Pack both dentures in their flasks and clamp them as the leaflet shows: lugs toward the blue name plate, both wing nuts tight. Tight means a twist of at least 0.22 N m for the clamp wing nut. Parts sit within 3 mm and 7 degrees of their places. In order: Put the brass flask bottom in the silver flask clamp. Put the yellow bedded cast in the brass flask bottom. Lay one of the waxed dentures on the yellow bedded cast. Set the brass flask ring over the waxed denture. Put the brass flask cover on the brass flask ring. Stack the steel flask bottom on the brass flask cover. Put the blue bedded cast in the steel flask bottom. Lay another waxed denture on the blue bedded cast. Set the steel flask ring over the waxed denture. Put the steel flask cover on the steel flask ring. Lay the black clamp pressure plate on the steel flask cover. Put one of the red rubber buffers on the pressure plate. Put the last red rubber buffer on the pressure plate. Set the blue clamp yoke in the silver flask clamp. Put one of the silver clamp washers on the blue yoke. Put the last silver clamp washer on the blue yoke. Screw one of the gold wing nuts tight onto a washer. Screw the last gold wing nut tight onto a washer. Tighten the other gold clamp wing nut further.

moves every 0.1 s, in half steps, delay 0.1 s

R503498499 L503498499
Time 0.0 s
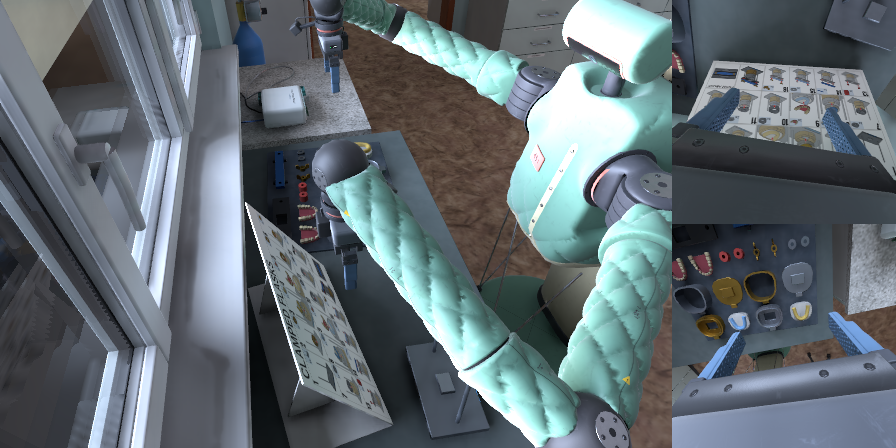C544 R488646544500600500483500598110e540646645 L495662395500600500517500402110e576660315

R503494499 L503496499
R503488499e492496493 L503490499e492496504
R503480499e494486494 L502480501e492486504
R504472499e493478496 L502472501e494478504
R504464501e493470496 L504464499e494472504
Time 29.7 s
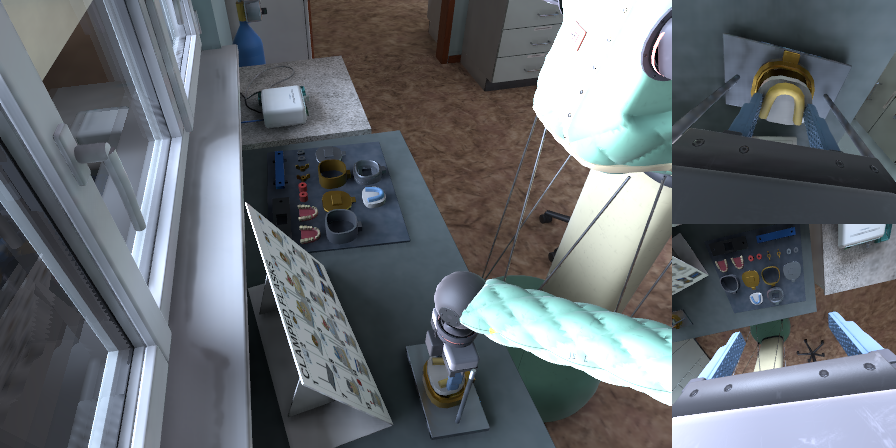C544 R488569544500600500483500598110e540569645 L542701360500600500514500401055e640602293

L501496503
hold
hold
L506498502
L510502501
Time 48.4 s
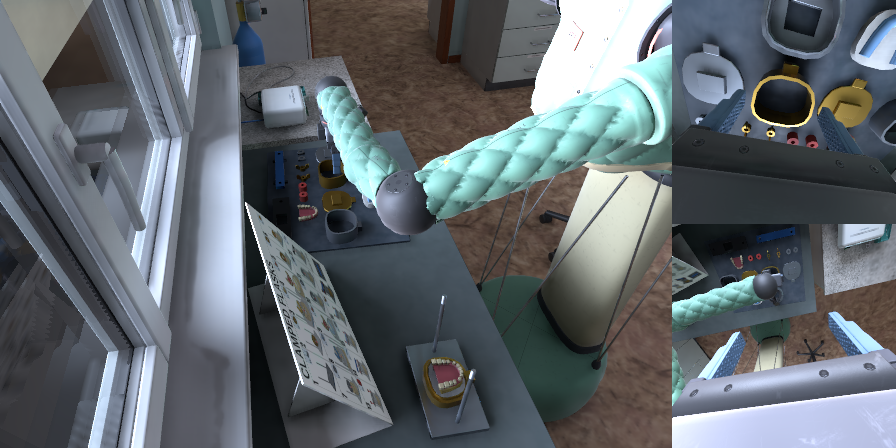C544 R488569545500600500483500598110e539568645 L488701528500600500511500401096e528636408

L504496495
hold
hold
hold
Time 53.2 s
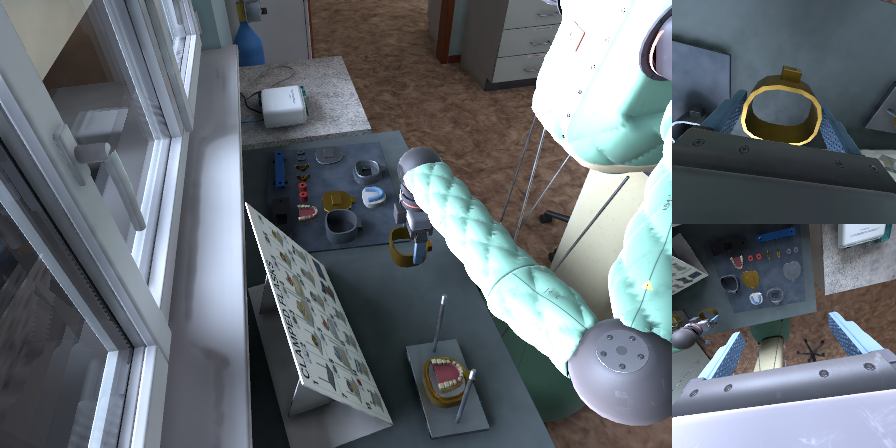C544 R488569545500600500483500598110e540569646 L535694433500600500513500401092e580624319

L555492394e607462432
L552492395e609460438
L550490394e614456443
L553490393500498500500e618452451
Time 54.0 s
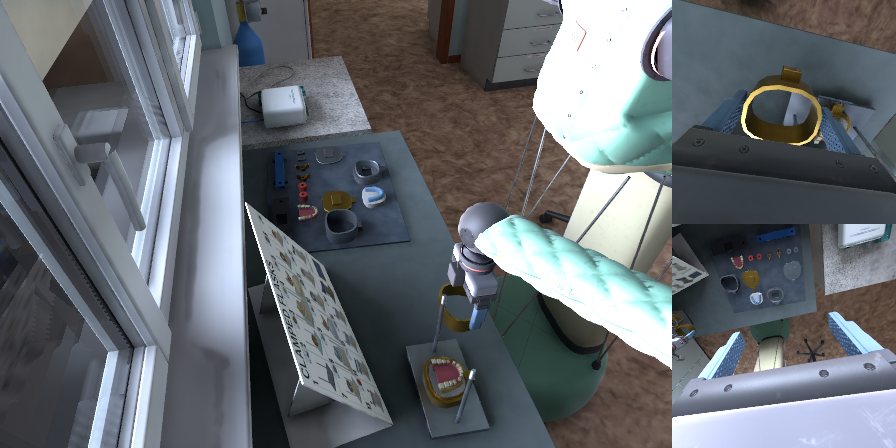C544 R488569544500600500483500598110e540569645 L558692386500600501514501401092e637603293

L542490398
L525490405
L488492422
L449494443
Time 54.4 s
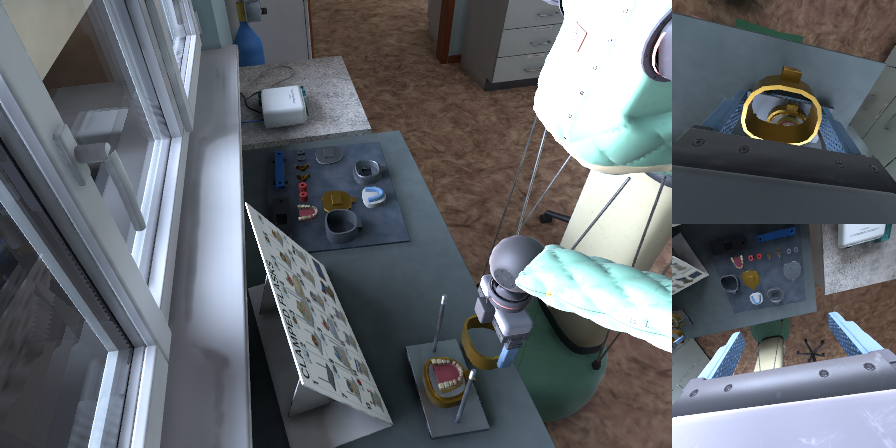C544 R489568544500600500483500598110e540569645 L563692367500600501515501401092e655595292

L420496467
L413498482
L437510494
L465518497
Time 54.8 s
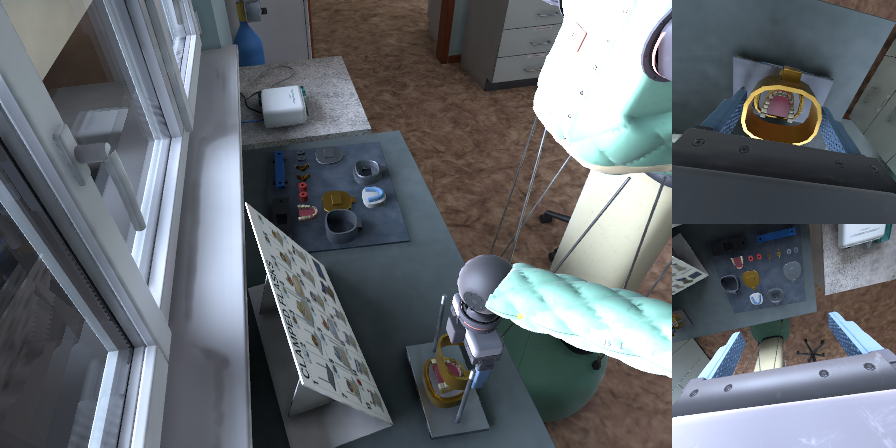C544 R488569544500600500483500598110e539569645 L547693361501600501515501401092e646598292

L492514499
hold
L503494503
hold
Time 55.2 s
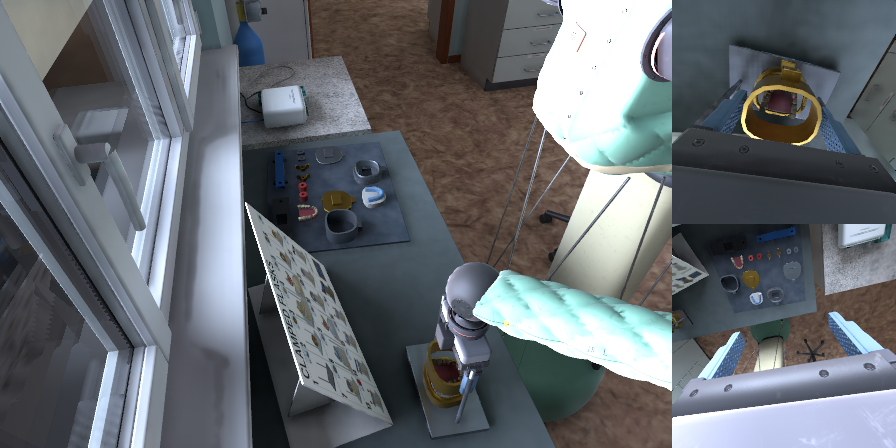C544 R489568544500600500483500598110e540569645 L546695361500600500515500401092e644599292

hold
L499496502
L499496504e482502503
Le482500503
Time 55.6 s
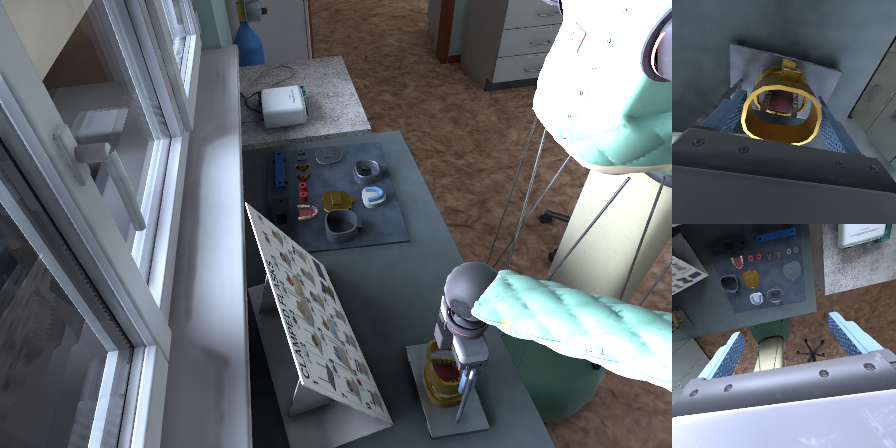C544 R488569544500600500483500598110e540569645 L545696361500600500515500401092e644600292

L501494504
hold
hold
hold
L502496501
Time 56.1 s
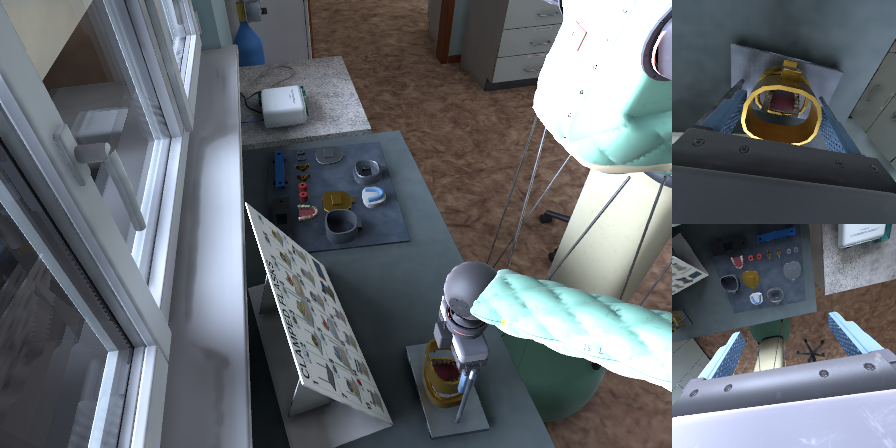C544 R488569544500600500483500598110e540569645 L545696361500600500515500401092e643599292

L504500501
L506514502
L504524501
L502528501
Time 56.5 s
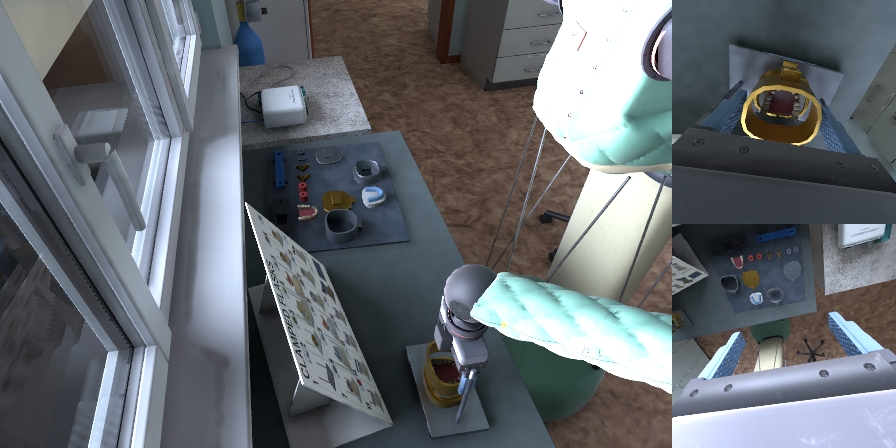C544 R488569544500600500483500598110e540569645 L545698361500600500515500401092e643599293

L502524501
L501516503
L501508503
hold
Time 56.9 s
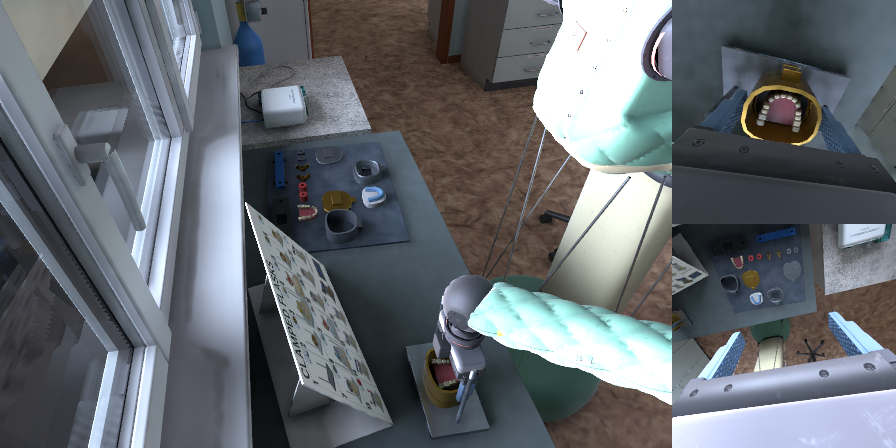C544 R488569544500600500483500598110e540569645 L545704361500600500515500401092e641602293

hold
L501496503
hold
L501498503500500500514
L502498501500500500506
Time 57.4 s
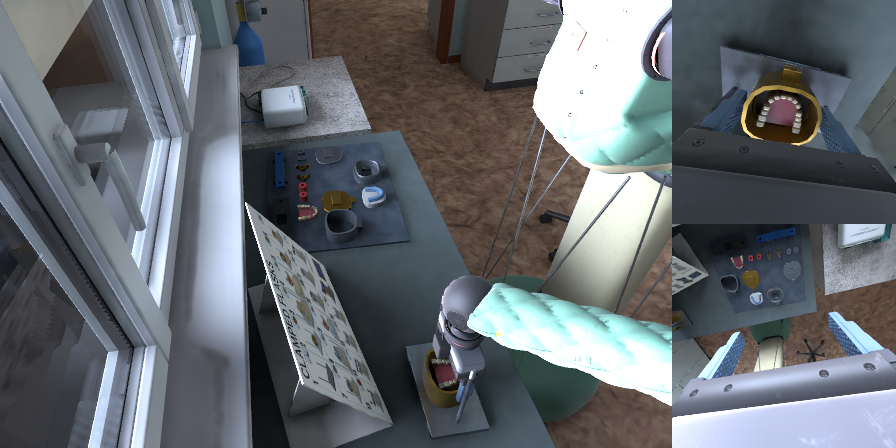C544 R488569544500600500483500598110e540569645 L545704361500600500515500401092e641602293

hold
hold
hold
hold
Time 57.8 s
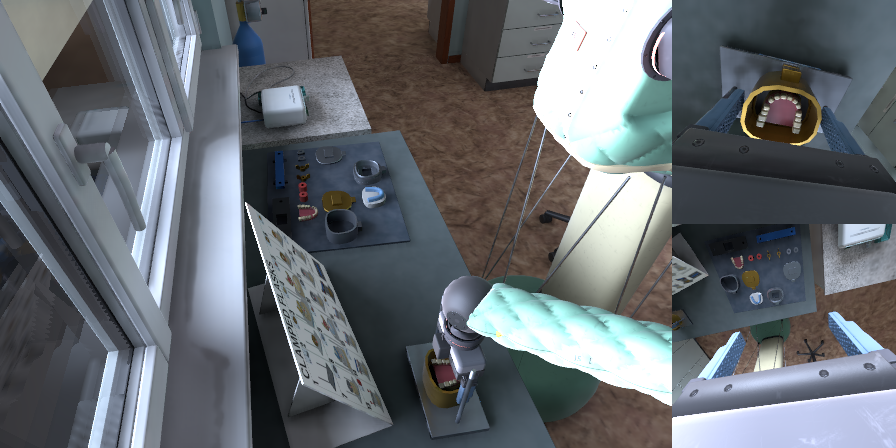C544 R488569544500600500483500598110e540569645 L545704361500600500515500401098e641602293

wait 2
L501494503
L501488503
L501478503
L502470501
L502466501
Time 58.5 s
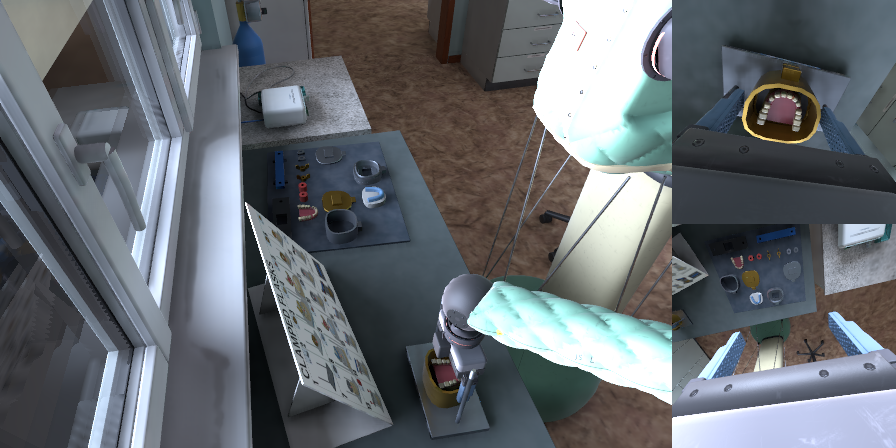C544 R488569544500600500483500598110e540569645 L545702361500600500515500401098e642601293

L504476501
hold
L502496501
hold
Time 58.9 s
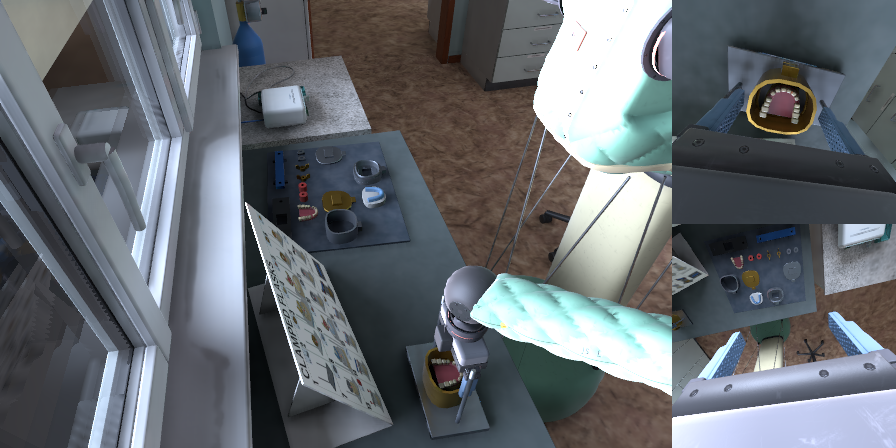C544 R488569544500600500483500598110e540569645 L545698361500600500515500401098e643600293

hold
hold
hold
L504494501
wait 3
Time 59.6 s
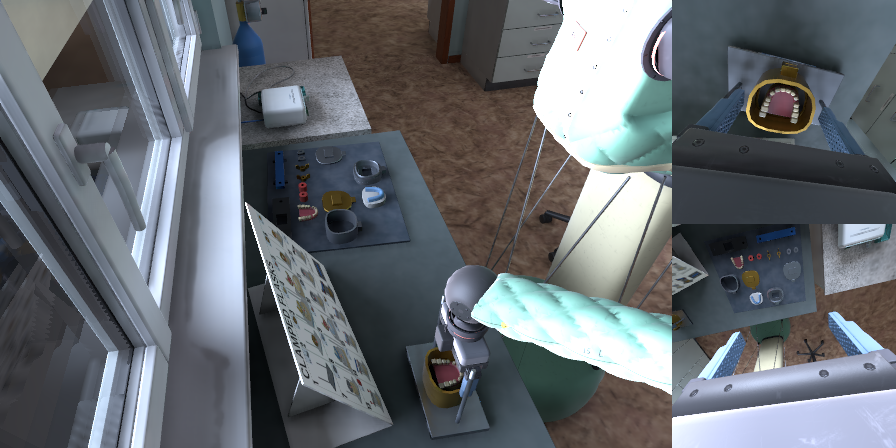C544 R488569544500600500483500598110e540569645 L546698361500600500515500401098e643600293

L522492503500500500460
L548486508500500500460
L577486515499500502460
L590492526499500502479
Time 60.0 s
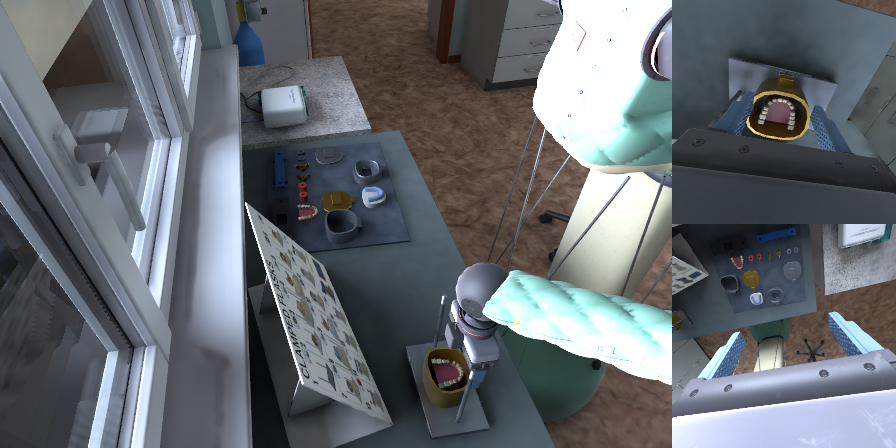C544 R488569544500600500483500598110e540569645 L554696362500600500515500401057e650597292

L573498546
L539498566
L495500585501500498500e422534506
L460500596e384546512
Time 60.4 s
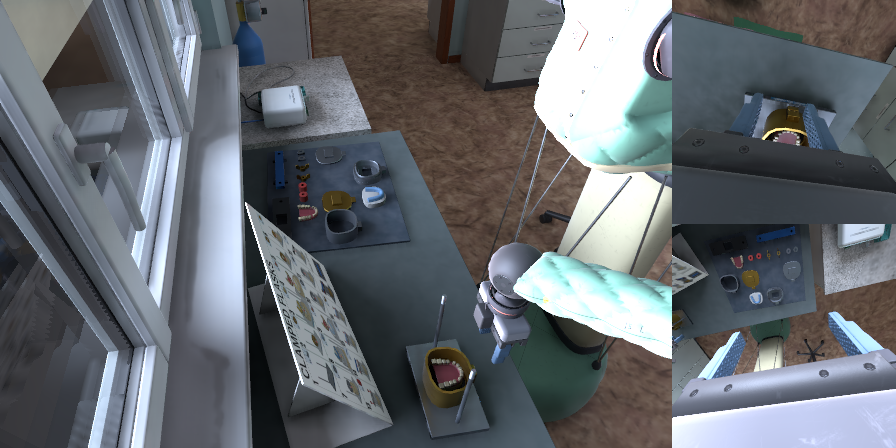C544 R489568544500600500483500598110e540569645 L563696375500600500515500401054e648599292

L442498603e367554521
L444498604e366554529
L444498606
L444498606500502500500
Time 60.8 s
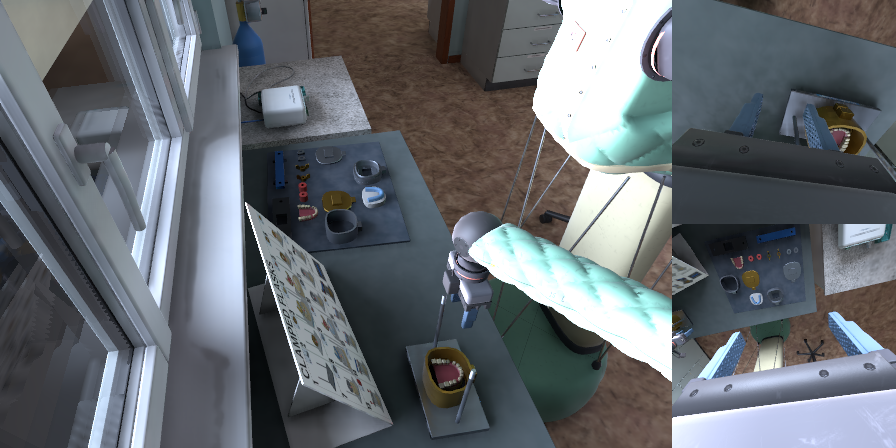C544 R488569544500600500483500598110e539569645 L550697395500600500515500401054e622610297

L444498606
L442500605e369542557
L440498602499502502500
R502498501 L442498603
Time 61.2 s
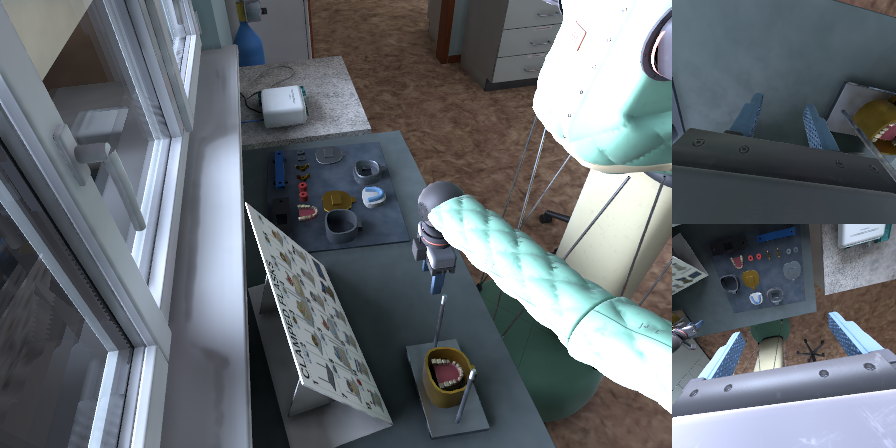C544 R488569544500600500483500598110e540569645 L540697414501600500514500401054e603617305

L443500601502502501500
L443498601502502501500
L443498601e396528583
L446498600e402522585
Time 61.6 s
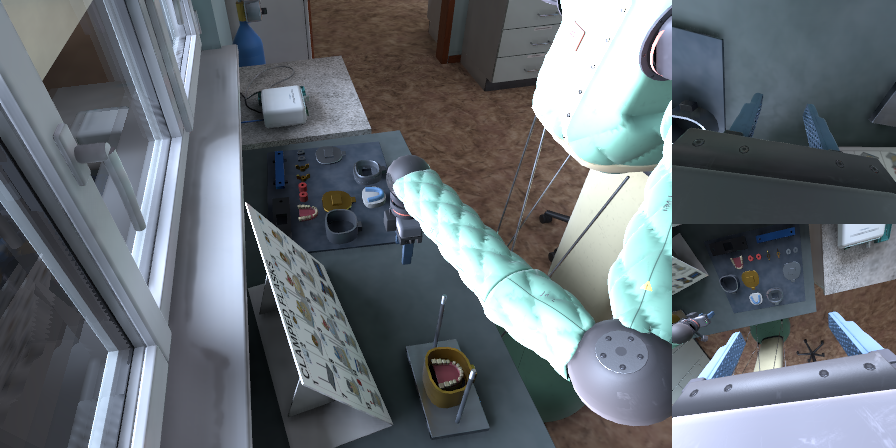C544 R488569545500600500483500598110e540569646 L526697438501600500512500401054e575626323

L442498603e404520590
L444500599500502500500
L444500599
L444498599501502503500
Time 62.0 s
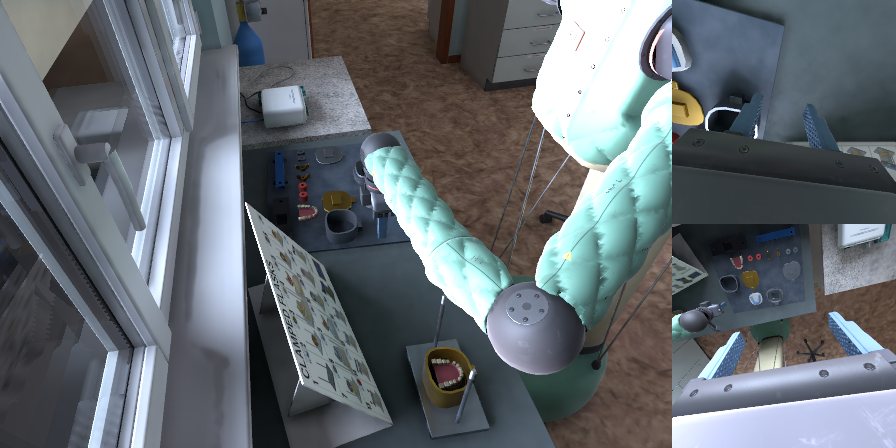C544 R488569545500600500483500598110e540569645 L513698459501600499512499401054e557630342

L442498603501502503500e428514600
L444498597e433508600
L444498597e438508604
L444498597502502501500e446512604
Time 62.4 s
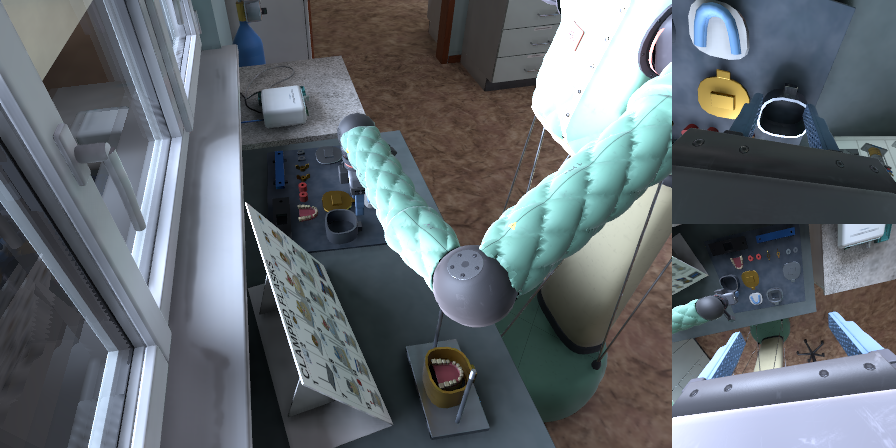C544 R488569545500600500483500598110e540569645 L501698480501600500511499401054e543632362

L444502597e452512606
L449512588501502503500e460514601
L466524563499502502500e475516576
L483532532
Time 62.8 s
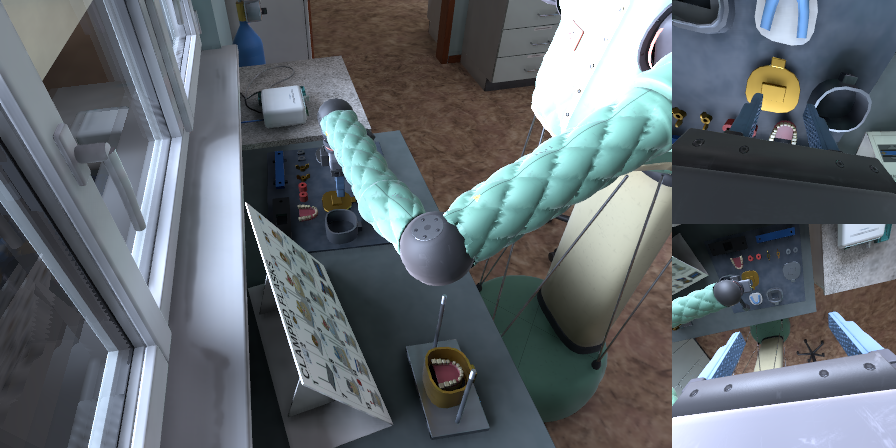C544 R488569545500600500483500598110e539568645 L490701498501600500509500400054e535634380

L494524511
hold
hold
hold
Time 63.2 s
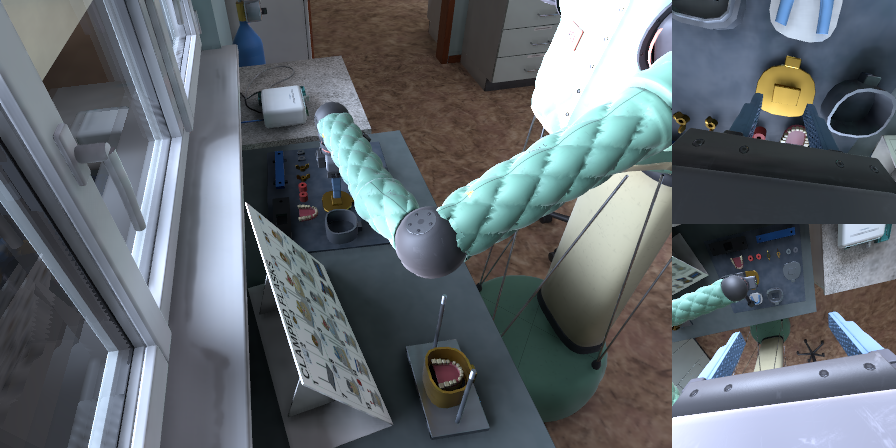C544 R488569544500600500483500598110e539568645 L489704500500600500509500400054e534636382

hold
hold
L501498496
hold
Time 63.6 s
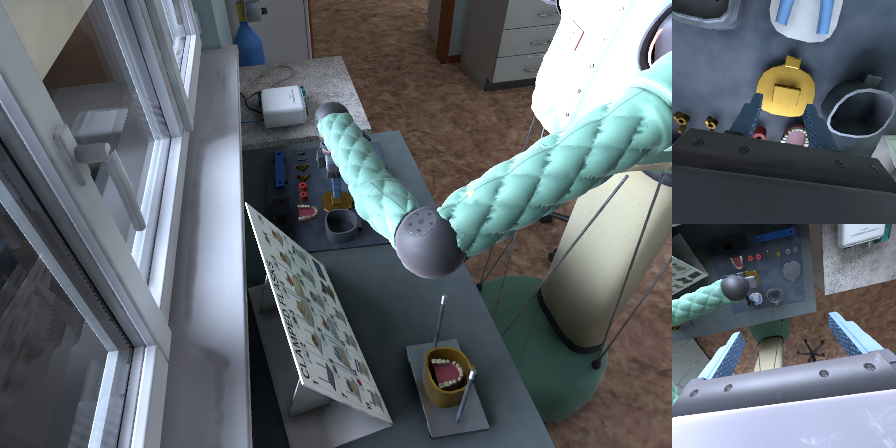C544 R488569545500600500483500598110e540568645 L489704500500600500509500400054e534636382

hold
hold
hold
hold
L501518496500498500500
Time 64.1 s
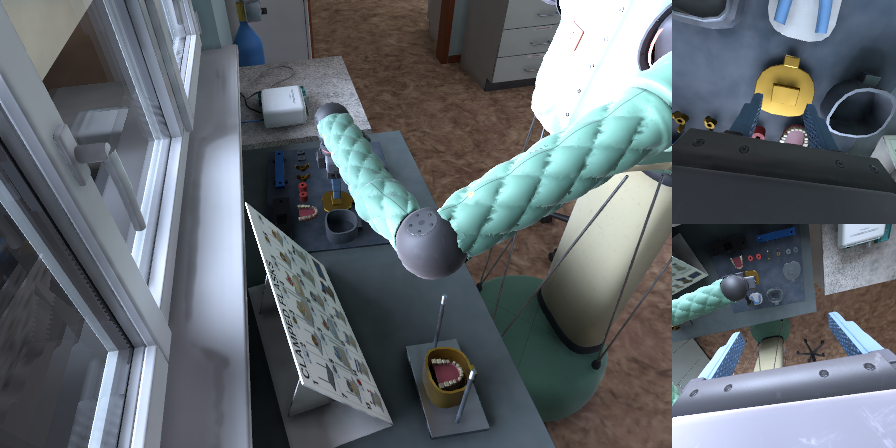C544 R488569545500600500483500598110e540568645 L489704499500600500509500400054e534636382

L502538494500496500500
L504544495
L503534497
L501518498
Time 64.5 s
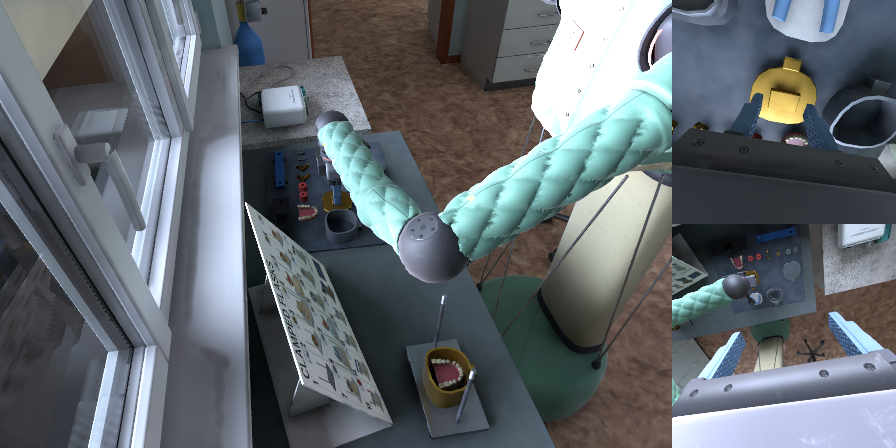C544 R488569545500600500483500598110e539568645 L489712499501600500511500401054e536640383

hold
L503498499
hold
L503498499502498501460
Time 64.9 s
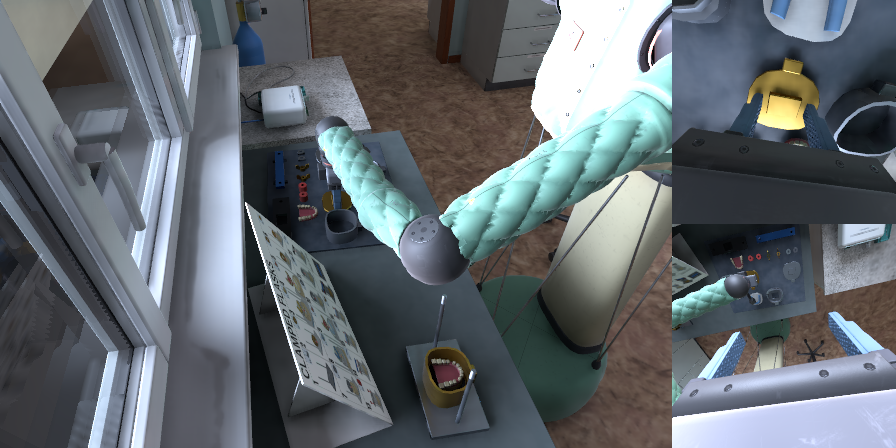C544 R488569545500600500483500598110e540568645 L489713499500600500511500401054e536640383

L503496499502498501460
L503496499500500500460
L503496499500500500490
L503496499500500500490
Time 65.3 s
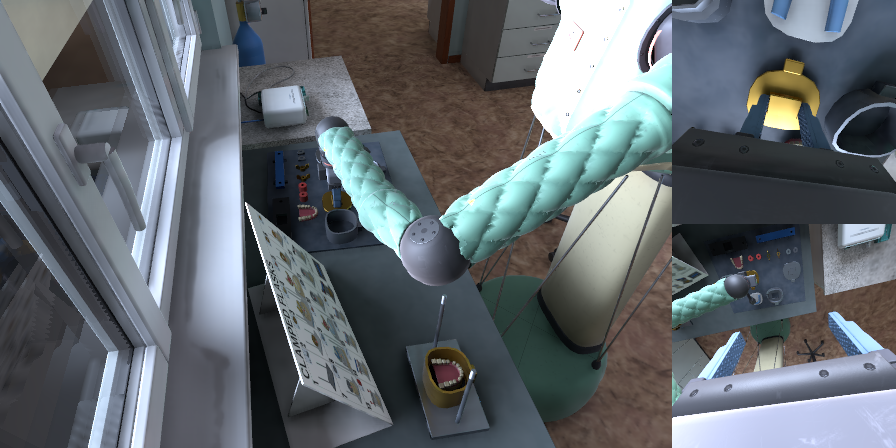C544 R488569545500600500483500598110e539568645 L489714499500600500511500401040e537641383

L503496499500500500490
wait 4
L503466497e490482505
L504436495
L503412480
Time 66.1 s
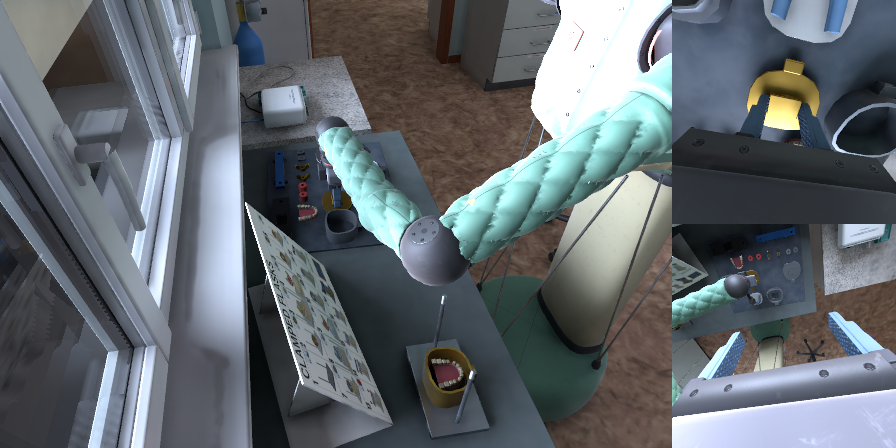C544 R488569545500600500483500598110e540568645 L489710499500600500511500401040e536637382

L509414461
L513436430
L515460404e526476422
L518482390e535480415
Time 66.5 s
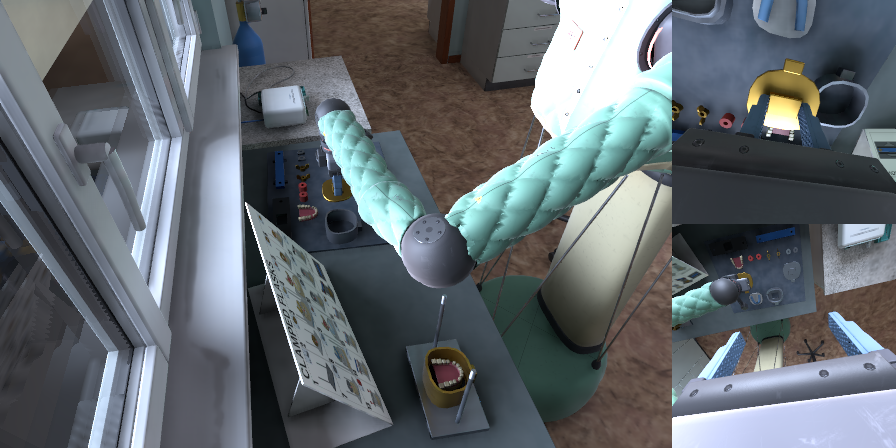C544 R488569545500600500483500598110e539568645 L491697488500600500511500401040e539631368

L518486388e542484413
L519490386500498500500e547486417
L519488386e553486417
L519488386e554482419
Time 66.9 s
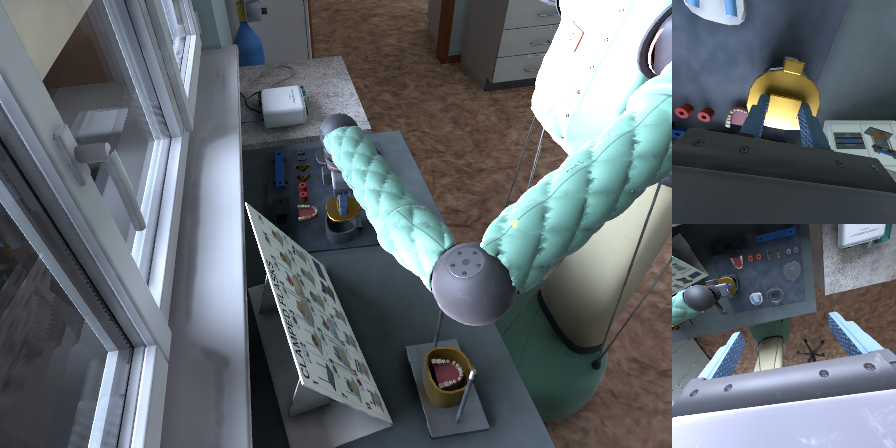C544 R488569544500600500483500598110e540568645 L495695466500600500512500401040e550628349

L519490386e558484422
L519490386e561484425
L519488386e561480430
L518490388500498500500e562480434
